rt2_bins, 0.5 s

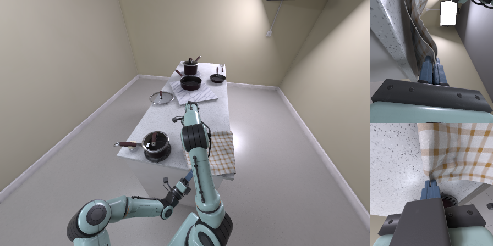R 379 -476 981, 9 14 -99, -90 43 -2, 2. L 179 -322 955, 3 -99 12, -20 12 97, 7. Camera 10 -62 1623, 48 -54 -69, -75 -67 0

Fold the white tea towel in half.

0 106 130 196 99 108 132 255 113 133 200 182 94 123 240
